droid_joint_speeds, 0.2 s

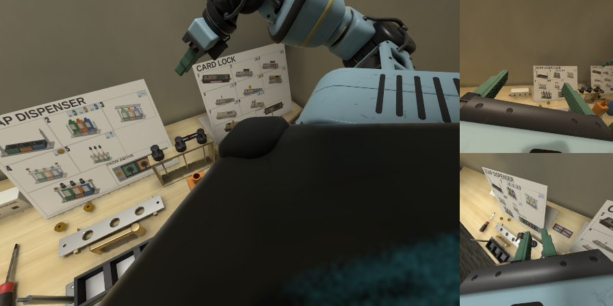R joints 14 89 33 122 -84 66 23, 469 -386 340, 62 30 -73, 26 -95 -17, 20. L joints 44 51 18 133 -96 56 -8, 474 283 421, 76 -65 -7, -65 -75 -14, 110. Torso joints 423. Base. Head -59 51. Camera 145 -66 546, 33 -55 -77, -86 -51 0

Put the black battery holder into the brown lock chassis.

[-0.62, 1.23, -0.37, -0.41, -0.08, -0.43, 1.24, 0.82, 0.01, 0.00, -0.01, 0.00, 0.00, 0.00, 0.00, 0.00, 0.000, 0.000, 0.000, 0.00, 0.00, 0.00]
